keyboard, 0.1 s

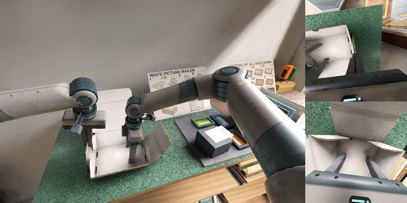R -108 557 428, -16 99 -5, 28 0 -96, 81. L -262 443 388, -24 96 13, -95 -20 -25, 2. Base. Camera 574, 0 53 85, 100 0 0

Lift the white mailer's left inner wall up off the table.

L> x1
